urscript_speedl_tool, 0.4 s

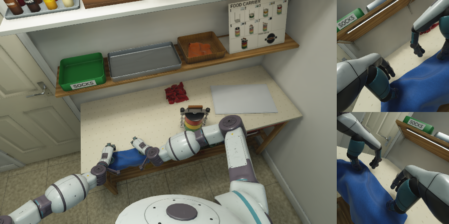R -234 1200 560, -24 93 28, -61 -37 70, 41, tips 22 27 153, 30 89 155, 6 89 155. L -396 1204 520, -4 93 37, 8 37 -92, 40, tips 22 -28 153, 30 -89 154, 6 -89 155. Base. Camera 2036, -2 81 58, 100 2 0

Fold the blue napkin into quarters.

speedl(in_tool([0.021, -0.018, -0.032, 0.00, 0.00, 0.00]), a=5) # right
rq_move(168) # right
set_thumb([0.000, 0.000, 0.000]) # right
set_index([0.000, 0.000, 0.000]) # right
set_middle([0.000, 0.000, 0.000]) # right
speedl(in_tool([0.000, 0.000, 0.000, 0.00, 0.00, 0.00]), a=5) # left
rq_move(166) # left
set_thumb([-0.001, 0.001, 0.002]) # left
set_index([0.000, 0.000, 0.000]) # left
set_middle([0.000, 0.000, 0.000]) # left
set_base([0.000, 0.000, 0.000])
